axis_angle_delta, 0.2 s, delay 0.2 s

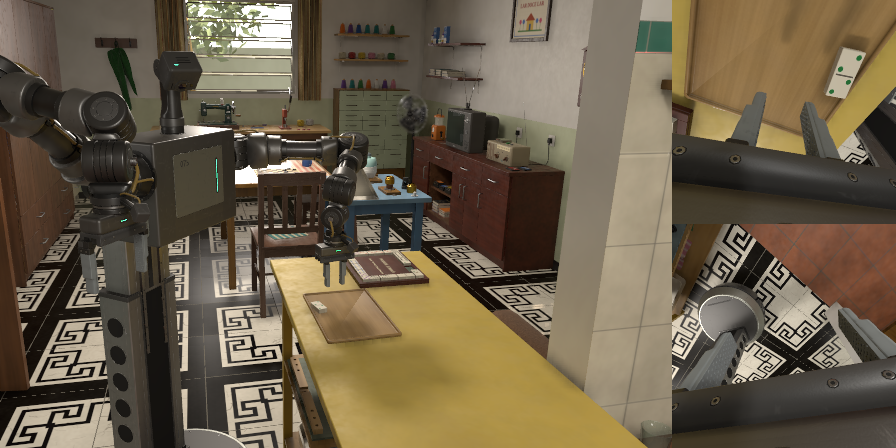R 353 -540 345, 0 0 -100, 0 -100 0, 110. L 436 239 72, 1 1 -100, -65 -76 -1, 38. Base. Camera 1114 -1291 734, -39 88 -28, 91 41 2

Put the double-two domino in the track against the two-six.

right position: 0.0 0.0 0.0
left position: -1.7 -7.3 -1.9; rotation: -0.10 0.10 0.99 2.2
base: 0.0 0.0 0.0
